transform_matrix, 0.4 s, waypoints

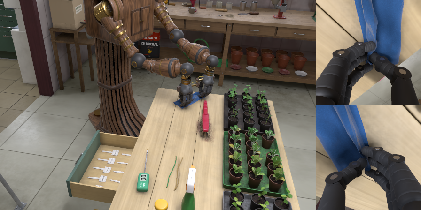R 622 -156 806, 0 0 -100, 91 -41 0, 0, tips 0 -10 145, 23 -2 145, 0 7 148, -23 -1 145. L 658 12 807, -11 -12 -99, -91 41 5, 0, tips 0 11 145, 23 3 145, 0 -7 148, -23 4 145. Camera 1386 -1511 1767, -49 69 -53, 81 59 2
right matrix: 0.410 0.912 0.001 0.622 0.912 -0.410 0.003 -0.156 0.003 -0.001 -1.000 0.806; gripper: 0.000; thumb: 0.000 -0.010 0.145; index: 0.023 -0.002 0.145; middle: 0.000 0.007 0.148; ring: -0.023 -0.001 0.145
left matrix: -0.395 -0.913 -0.107 0.658 -0.906 0.406 -0.121 0.012 0.153 0.049 -0.987 0.807; gripper: 0.000; thumb: 0.000 0.011 0.145; index: 0.023 0.003 0.145; middle: 0.000 -0.007 0.148; ring: -0.023 0.004 0.145

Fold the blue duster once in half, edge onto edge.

right matrix: 0.403 0.915 0.002 0.623 0.915 -0.403 0.001 -0.156 0.001 0.002 -1.000 0.803; thumb: 0.000 -0.001 0.141; middle: 0.000 -0.001 0.145; ring: -0.023 -0.002 0.145
left matrix: -0.392 -0.915 -0.098 0.658 -0.907 0.402 -0.122 0.014 0.151 0.042 -0.988 0.804; thumb: 0.000 0.001 0.141; middle: 0.000 0.003 0.144; ring: -0.023 0.003 0.145
